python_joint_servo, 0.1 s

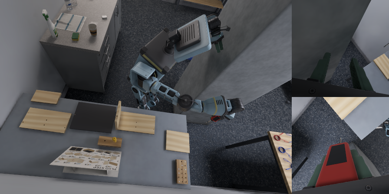R joints 111 7 -73 41 -98 108 -56, 614 -121 1167, 0 0 -100, -100 -2 0, 42. L joints 151 75 -80 130 99 -90 50, 355 304 1366, 76 -13 -64, -17 -99 0, 40. Torso joints 494. Base. Camera 281 -810 2058, -17 47 -87, 80 57 15
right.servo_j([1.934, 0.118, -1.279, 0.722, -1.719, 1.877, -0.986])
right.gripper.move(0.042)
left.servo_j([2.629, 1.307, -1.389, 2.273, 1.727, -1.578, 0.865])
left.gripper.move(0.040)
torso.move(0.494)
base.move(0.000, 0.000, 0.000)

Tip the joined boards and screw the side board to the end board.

right.servo_j([1.934, 0.124, -1.277, 0.730, -1.718, 1.877, -0.983])
right.gripper.move(0.032)
left.servo_j([2.630, 1.304, -1.389, 2.274, 1.728, -1.580, 0.869])
base.move(0.008, 0.018, 0.092)
